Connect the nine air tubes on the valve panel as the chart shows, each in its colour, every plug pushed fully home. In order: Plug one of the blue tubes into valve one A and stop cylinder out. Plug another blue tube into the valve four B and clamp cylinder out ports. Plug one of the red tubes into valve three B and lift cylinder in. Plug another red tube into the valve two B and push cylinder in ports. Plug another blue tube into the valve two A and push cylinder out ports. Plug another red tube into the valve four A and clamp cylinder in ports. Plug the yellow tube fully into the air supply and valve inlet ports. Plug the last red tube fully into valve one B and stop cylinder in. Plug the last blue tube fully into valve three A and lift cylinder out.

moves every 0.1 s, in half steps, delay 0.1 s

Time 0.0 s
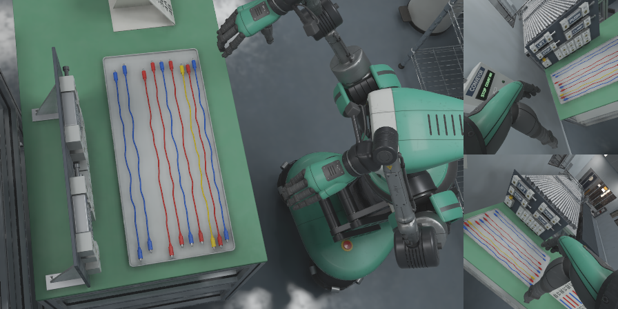C568 R546799436499600500406499466096t515488623i521606624m504606625r487607622l472604602e599822476 L581805352500600500594500534096t515512623i521394624m504394625r487393622l472396602e646819321

hold
E490500
E464500
E433501
E411501
E410501
E432500
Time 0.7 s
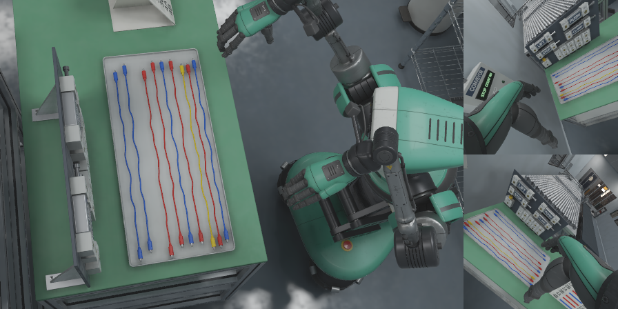C568 R546799436499600500406499466096t515488623i521606624m504606625r487607622l472604602e599823476 L581805352500600500594500534096t515512623i521394624m504394625r487393622l472396602e646819321

hold
hold
hold
hold
hold
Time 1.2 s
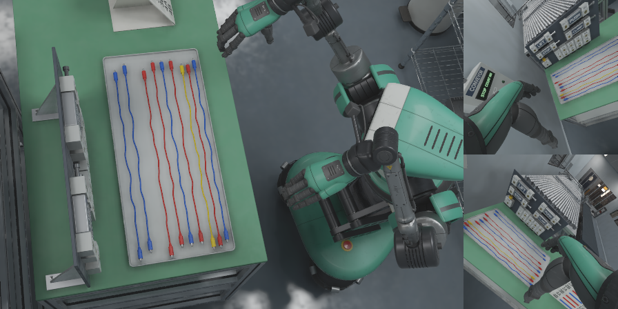C568 R546799436499600500406499466096t515488623i521606624m504606625r487607622l472604602e599822476 L581805352500600500594500534096t515512623i521394624m504394625r487393622l472396602e646819321

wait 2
R504490500 L504490500
R508474503e507478501 L508474503e506478504
R510454504499500503500e509458507 L510456504499500503500e510458503
R512440504e513446505 L510442504e510448504
R507444501e512444493 L507442501e503452512
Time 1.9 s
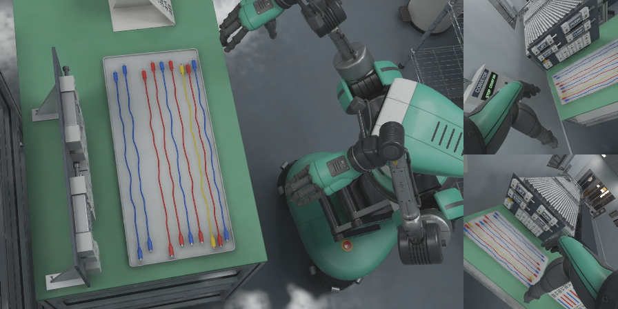C568 R548792436498600499406498466096t515488623i521606624m504606625r487607622l472604602e601817475 L582798353499600500594501534096t515512623i521394624m504394625r487393622l472396602e647814322

R497452499e511448491 L497450499e501456513
R490460498e508454494 L492460497e499460509
R490468496e506458499 L490468498e499466503
R492478497502500499500e502468510 L492478497e500470496
R495494498e496484511 L495494498501500497500e499484492
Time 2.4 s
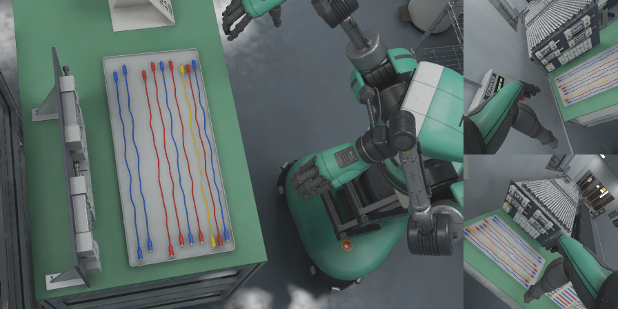C568 R547780436499600499406499466096t515488623i521606624m504606625r487607622l472604602e604804474 L582787352499600500594501534096t515512623i521394624m504394625r487393622l472396602e648803325

R495502498 L497502497e498496494
hold
hold
hold
R505496502
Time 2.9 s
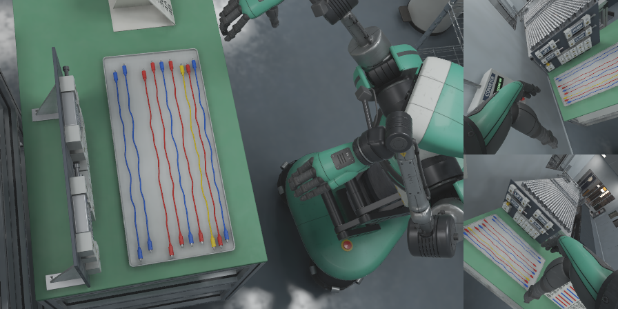C568 R546781436499600500406499466096t515488623i521606624m504606625r487607622l472604602e603802476 L581787352500600501594499534096t515512623i521394624m504394625r487393622l472396602e648801324

B503498498
B509495495
R496500502499500498500 B515491492
R490504502 L490502502500500500500 B521488490
B526484487
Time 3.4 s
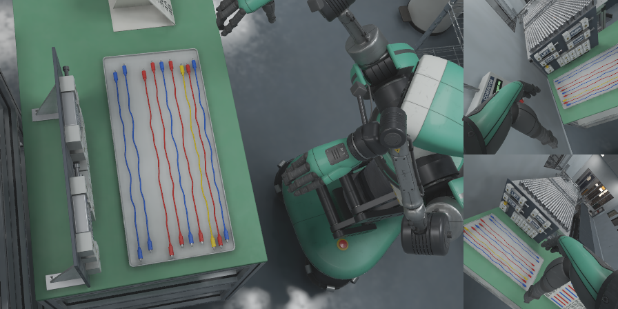C568 R542780439499600500405499468096t515488623i521606624m504606625r487607622l472604602e600802478 L576787355500600501595500532096t515512623i521394624m504394625r487393622l472396602e643801325

B530482484
B533480483
B535479482
B536478481
B536479481
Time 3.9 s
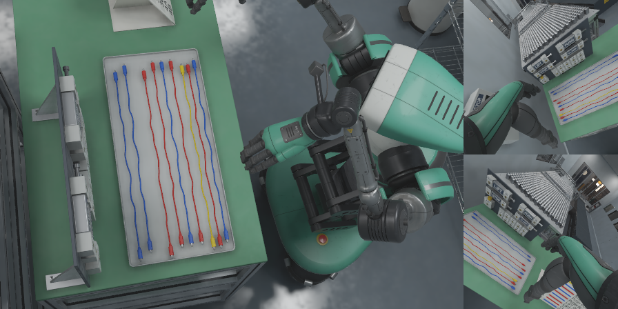C568 R525781452499600500404499473096t515488623i521606624m504606625r487607622l472604602e586802486 L553787366500600501596500527096t515512623i521394624m504394625r487393622l472396602e620801332

B534480483
B531481484
B528483486
B523487488
B517490491
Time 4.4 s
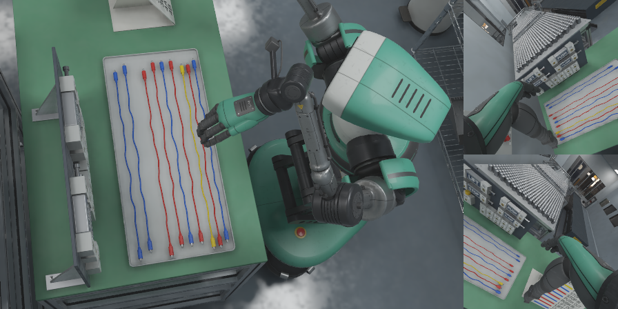C568 R508781467500600500402500479096t515488623i521606624m504606625r487607622l472604602e571802497 L531787379500600500598500521096t515512623i521394624m504394625r487393622l472396602e595801341

B511493494
hold
hold
hold
hold
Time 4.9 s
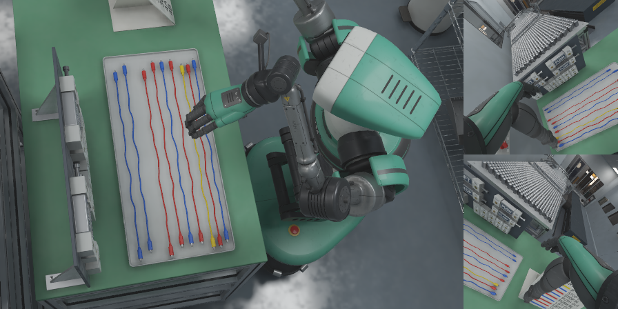C568 R505780470500600500402500480096t515488623i521606624m504606625r487607622l472604602e567802500 L527786382500600500598500519096t515512623i521394624m504394625r487393622l472396602e588801344

hold
hold
hold
hold
hold
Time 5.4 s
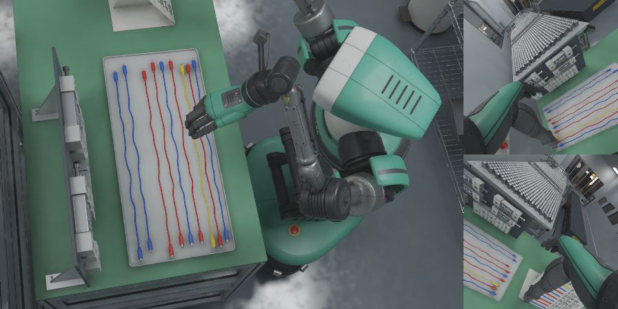C568 R505781470500600500402500480096t515488623i521606624m504606625r487607622l472604602e567802500 L526787382500600501598500519096t515512623i521394624m504394625r487393622l472396602e588801344

hold
hold
E508506
E531521
E564543
E598564
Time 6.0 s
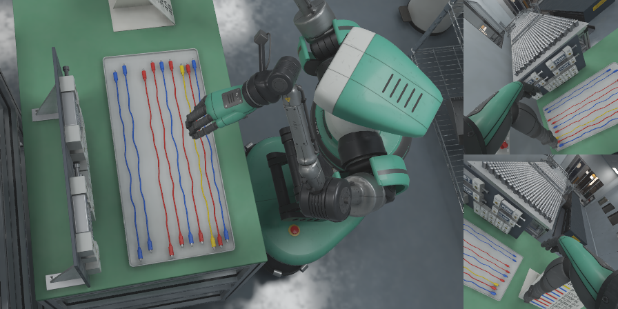C568 R505781470500600500402500480096t515488623i521606624m504606625r487607622l472604602e567802500 L527787382500600501598500519096t515512623i521394624m504394625r487393622l472396602e588801344

E620578
E625581
E611573
E582553
hold
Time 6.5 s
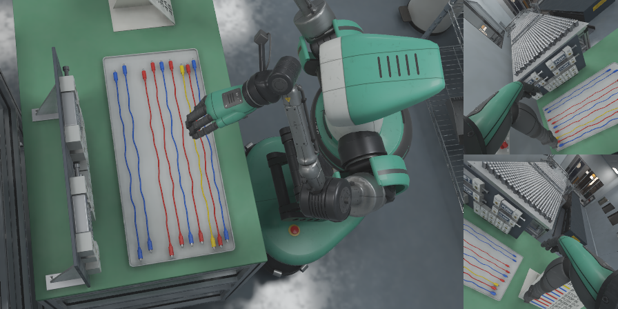C568 R505781470500600500402500480096t515488623i521606624m504606625r487607622l472604602e567802500 L527786382500600501598500519096t515512623i521394624m504394625r487393622l472396602e588801344

hold
hold
hold
hold
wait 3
R498500498498500502500
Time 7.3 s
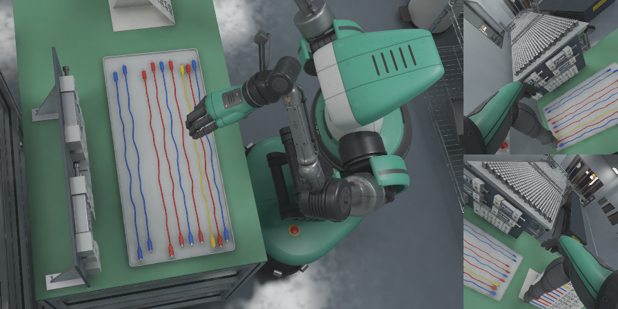C568 R505781470500600500402500480096t515488623i521606624m504606625r487607622l472604602e567802500 L527786382500600501598500519096t515512623i521394624m504394625r487393622l472396602e588801344

R493500493493502503500
R488500488489502504500
R483498480485504505500
R479498473480504508500e500506510
R476498467474504509500e501508516
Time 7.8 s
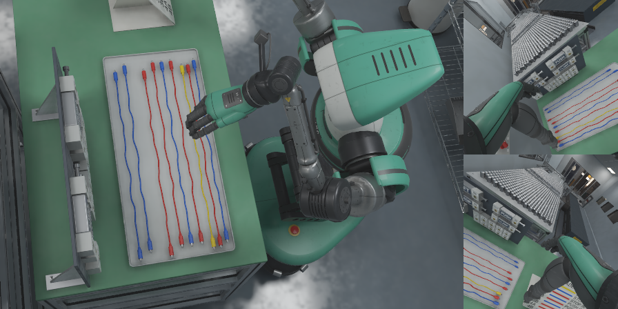C568 R502780466496599491402495483096t515488623i521606624m504606625r487607622l472604602e566803501 L527786382500600501598500519096t515512623i521394624m504394625r487393622l472396602e588801344

R475496462466506508500e499512518
R472494456460506506500e497512518
R471494450454506505500e496518522
R472492444449506502500e497524524
R477488442441506499500e495524526
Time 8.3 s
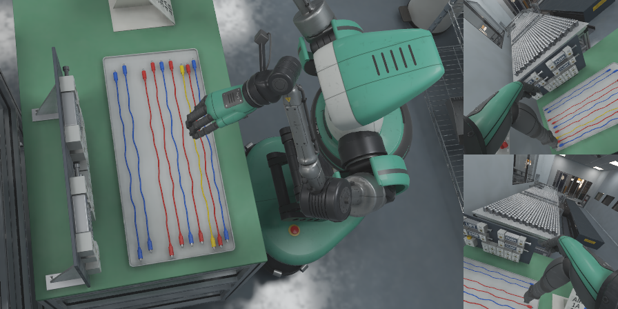C568 R494779453490590458402485491096t515488623i521606624m504606625r487607622l472604602e566806505 L527786382500600501598500519096t515512623i521394624m504394625r487393622l472396602e588801344

R481482441434506495500e497524528
R485478442427506488500e499526528
R488476447420504480500e497528528
R491472453413502475500e500532533
R491470464408500468500e503532535
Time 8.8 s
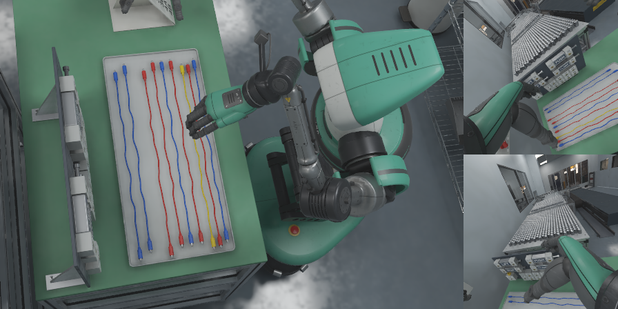C568 R490772436495548413400495503096t515488623i521606624m504606625r487607622l472604602e565812512 L527786382500600501598500519096t515512623i521394624m504394625r487393622l472396602e588801343

R492468478404498459500e502532533
R489466492401496452500e504532531
R485470501400494448500e501534527
R482470509399490446500e500534522
R477474514400488448500e495528513
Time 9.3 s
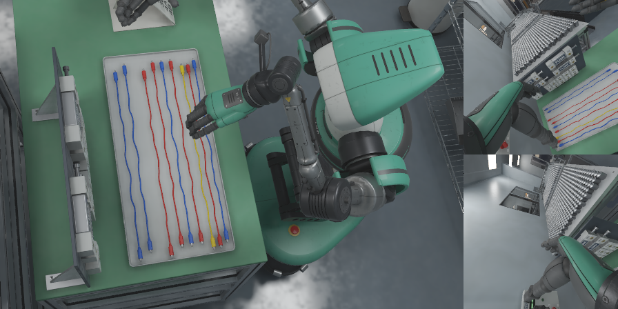C568 R487761432500464407407534487096t515488623i521606624m504606625r487607622l472604602e565821519 L527786382500600501598500519096t515512623i521394624m504394625r487393622l472396602e588801344

R473476515401488452500e491524504
R471484513405486455500
R472492509408486460500
R473502505414490463500
R475514501419492464500
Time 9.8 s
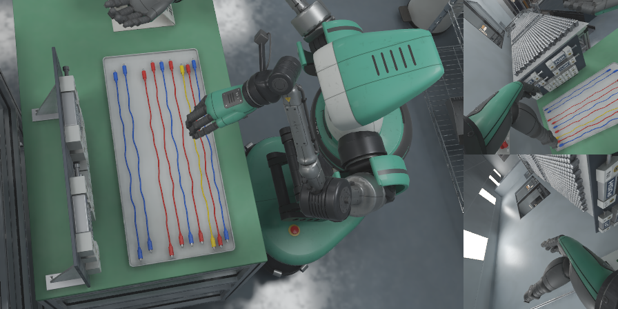C568 R479754438480409465429538441096t515488623i521606624m504606625r487607622l472604602e562827520 L527786382500600501598500519096t515512623i521394624m504394625r487393622l472396602e588801344

R479528494423496465500
R482542488430500464500
R484556487436504463500
R486572487440508462500e475502460
R492586486445510461500e477504461
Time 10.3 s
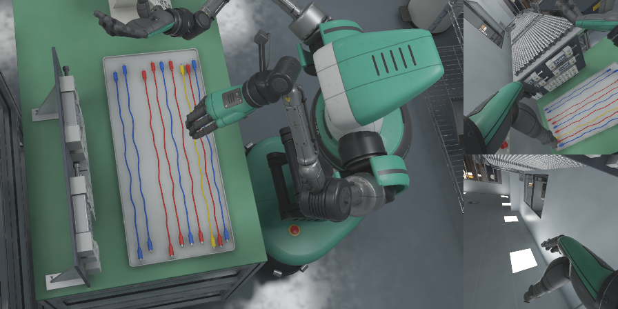C568 R472765438449417524439515423096t515488623i521606624m504606625r487607622l472604602e555829512 L527787382500600500598500519096t515512623i521394624m504394625r487393622l472396602e588801344

R503596486449514459500e477504459
R507608487455516459500e479508461
R516606491459518459500e483506464
R523612498459520457500e484508468
R526614515455524457500e489504475
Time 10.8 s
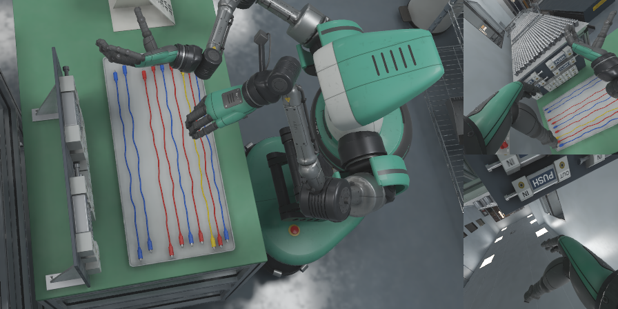C568 R473794437431458559432507427096t515488623i521606624m504606625r487607622l472604602e550830502 L527786382500600501598500519096t515512623i521394624m504394625r487393622l472396602e588801344

R524618535447530457500e492506486
R521610551443532460500e496508497
R519594559445534469500e502506511
R519574559449534478500e505502515
R518562552454532483500e507500518
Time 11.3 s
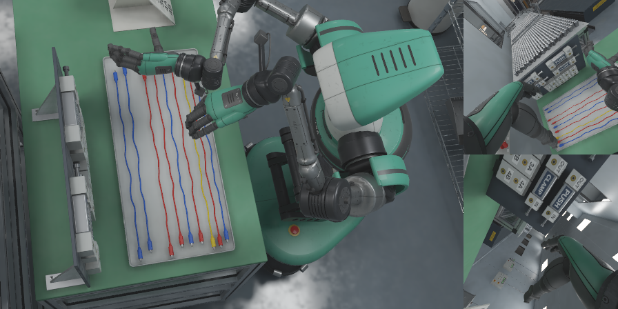C568 R479825449445515582417502444096t515488623i521606624m504606625r487607622l472604602e549832500 L527786382500600501598500519096t515512623i521394624m504394625r487393622l472396602e588801344

R517552546460530486500e506500513
R517542538467528490500e504502511
R516534532473524493500e506500513
R513528525479520494500e504498509
R513518519483518495500e503500507
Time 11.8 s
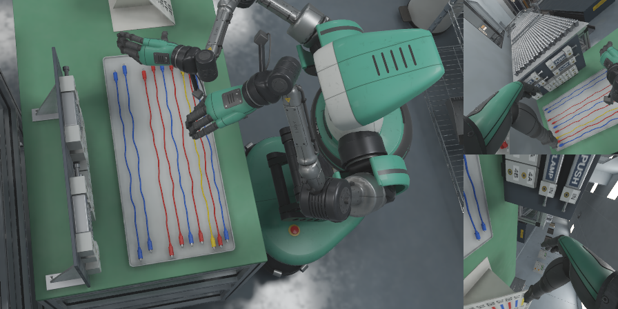C568 R484838460469546583406496466096t515488623i521606624m504606625r487607622l472604602e550833505 L527787382500600501598500519096t515512623i521394624m504394625r487393622l472396602e588801343

R509512514489514496500e503502507
R506508509492508498500e501502504
hold
hold
hold
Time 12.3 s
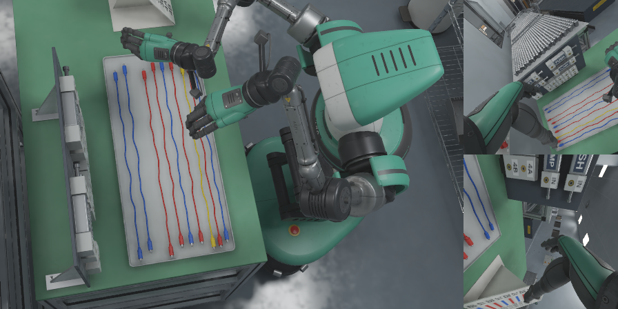C568 R486841462477553581403496475096t515488623i521606624m504606625r487607622l472604602e551833506 L527787382500600501598500519096t515512623i521394624m504394625r487393622l472396602e588801344

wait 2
Lm500502500
Li498500500m500519499r500511501l500502501
Li496500500m500544485r500542494l502524507
Li495500500m502555462r502563467l506554496
Lm502541456r503550448l507561468
Li498500500m502517469r502523457l505538455
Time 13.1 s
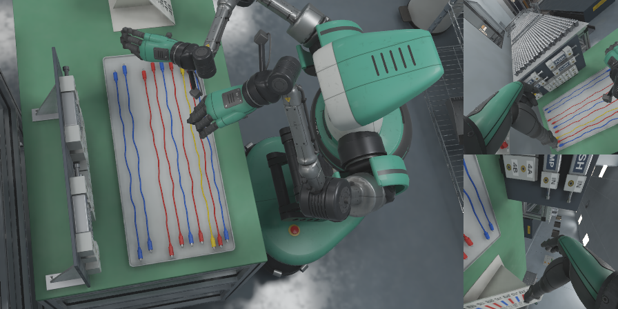C568 R486841462477553582403496475096t515488623i521606624m504606625r487607622l472604602e551833506 L527787382500600501598500519080t515512623i517394624m504439609r488438613l474424609e588801344

Ll501511465
Lm500501494l500500486
Lm500500496r500500498l501500497
Rm500498500 Lr500500498l501500498
Ri498500500m500481499r500489501l500498501 Lr500500498
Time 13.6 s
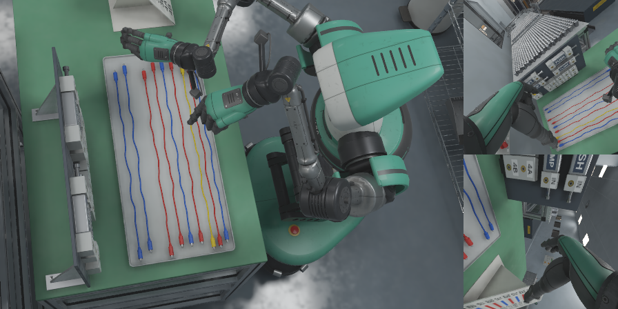C568 R486841462477553582403496475096t515488623i521606624m504606625r487607622l472604602e551833506 L527786382500600501598500519072t515512623i515395624m506457576r490461570l479462563e588801344

Ri496500500m500456485r500458494l502476507 Lr500500498
Ri495500500m502445462r502437467l506446496 Ll500500499
Rm502459456r503450448l507439468
Ri498500500m502483469r502477457l505462455 Lr500499499l500499499
Rl501490466
